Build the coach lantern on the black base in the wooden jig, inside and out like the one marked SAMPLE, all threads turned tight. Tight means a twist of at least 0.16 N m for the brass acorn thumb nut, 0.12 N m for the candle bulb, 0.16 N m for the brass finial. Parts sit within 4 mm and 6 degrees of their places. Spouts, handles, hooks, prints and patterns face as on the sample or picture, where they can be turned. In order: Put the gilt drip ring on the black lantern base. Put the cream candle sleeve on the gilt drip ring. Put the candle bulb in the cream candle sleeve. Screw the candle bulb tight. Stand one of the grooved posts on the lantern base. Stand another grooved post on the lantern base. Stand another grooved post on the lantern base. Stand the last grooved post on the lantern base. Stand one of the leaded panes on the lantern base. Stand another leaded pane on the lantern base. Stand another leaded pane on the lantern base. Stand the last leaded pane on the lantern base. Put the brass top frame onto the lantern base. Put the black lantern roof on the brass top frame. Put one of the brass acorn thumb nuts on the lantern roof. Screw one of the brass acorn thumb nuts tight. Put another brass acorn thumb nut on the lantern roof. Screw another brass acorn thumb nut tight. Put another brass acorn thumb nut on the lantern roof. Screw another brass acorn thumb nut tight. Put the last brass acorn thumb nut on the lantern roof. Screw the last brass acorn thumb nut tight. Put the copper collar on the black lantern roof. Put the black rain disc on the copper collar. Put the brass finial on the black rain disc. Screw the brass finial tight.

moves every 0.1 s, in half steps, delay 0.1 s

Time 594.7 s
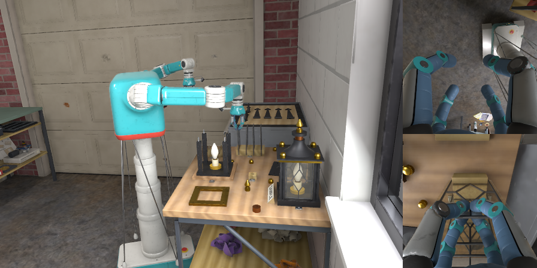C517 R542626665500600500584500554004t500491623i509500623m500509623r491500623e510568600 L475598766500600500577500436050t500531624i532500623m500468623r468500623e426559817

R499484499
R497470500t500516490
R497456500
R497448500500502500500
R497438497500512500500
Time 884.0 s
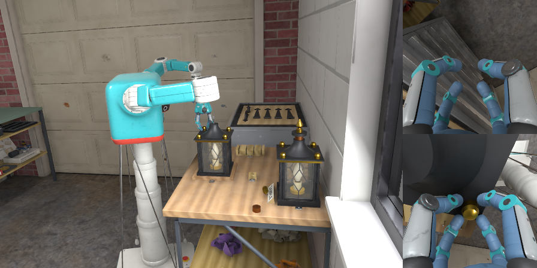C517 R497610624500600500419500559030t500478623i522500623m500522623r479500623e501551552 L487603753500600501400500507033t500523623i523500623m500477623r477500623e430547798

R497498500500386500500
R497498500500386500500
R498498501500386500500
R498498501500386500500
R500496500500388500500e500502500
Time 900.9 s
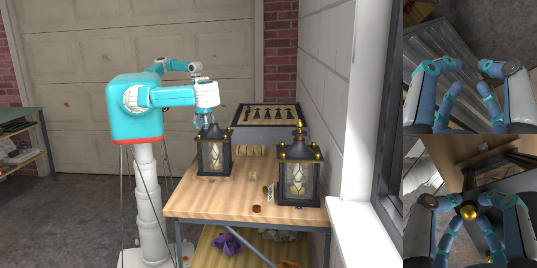C517 R497611624500600500530500405033t500477623i523500623m500524623r477500623e501556552 L487603753500600501400500507033t500523623i523500623m500477623r477500623e430547798

R497498500500386500500e500504500
R500498500500386500500
R500496500500388500500
R499496498500388500500
R497498500500386500500e500502500
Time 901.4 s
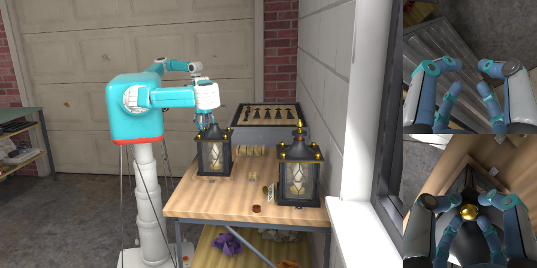C517 R497611624500600500597500477033t500477623i523500623m500524623r477500623e501558552 L487603753500600501400500507033t500523623i523500623m500477623r477500623e430547798

R497498500500386500500
R498498501500388500500
R498498501500386500500
R500498500500386500500
R499498498500388500500
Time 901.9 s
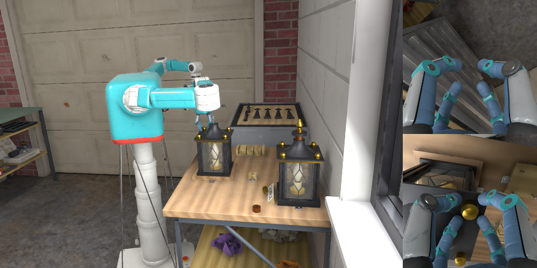C517 R497611624500600500568500573033t500477623i523500623m500524623r477500623e501559552 L487603753500600501400500507033t500523623i523500623m500477623r477500623e430547798

R497496500499400498500e500498497
R497496500499416498500
R498498501500450500500
R500498500
hold
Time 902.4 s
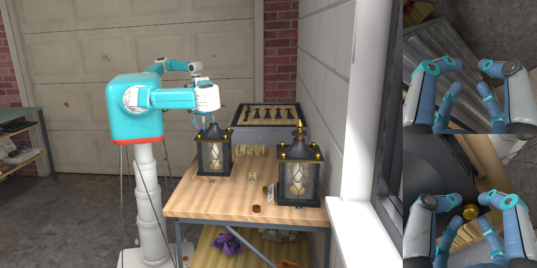C517 R497611624500600500504500600033t500477623i523500623m500524623r477500623e502559552 L487603753500600501400500507033t500523623i523500623m500477623r477500623e430548798

R499496498500500500500
R497498500
Rt500505500i496500500m500495500r503500500
R498498501500502500500i495500500r504500500
R498496501500504500500t500505500i495500500m500495500
Rt500505500i495500500m500494500r504500500
R499498498500504500500t500505500i495500500m500494500r504500500
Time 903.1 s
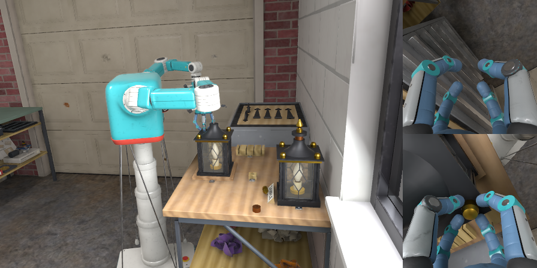C517 R497611624500600500505500600024t500482623i520500623m500519623r480500623e502560552 L487603753500600501400500507033t500523623i523500623m500477623r477500623e430548798

R499498498500504500500t500502500i495500500m500494500r504500500
R499498498500504500500t500500499i499500499m500499499r504500500
R500498500499504498500i500500499r505500500
R500498500500510500500t500508496i489500495m500488494r508500496
R497498500500540500500t500519490i473500485m500473484r522500486
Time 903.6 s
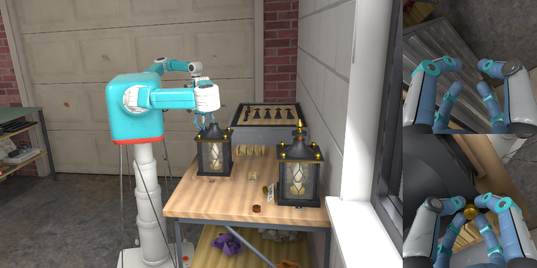C517 R497611624500600500509500600021t500483623i518500624m500517624r484500623e502559552 L487603753500600501400500507033t500523623i523500623m500477623r477500623e430548798

R497498500500574500500t500523487i468500479m500468479r527500481
R497496500500598500500
R500496500500608500500
R500496500500612500500i471500480
R500496500500612500500e499486498
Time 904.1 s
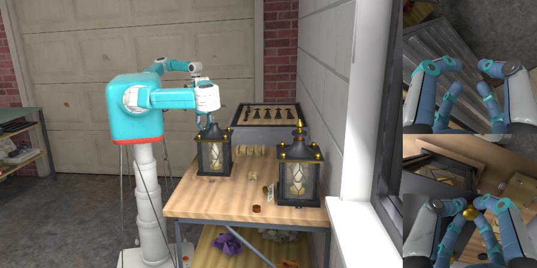C517 R497611624499600500569500572015t500486623i515500623m500515623r486500622e501559552 L487603753500600501400500507033t500523623i523500623m500477623r477500623e430548798

R500496500500614500500
R500496500500614500500t500522486i469500478m500469478r527500480
R500496500500614500500t500525484i466500475m500466475r531500477
R500496500499614498500t500527481i464500470m500463470r533500472
R500496500499614498500t500528480i463500469m500462469r534500471
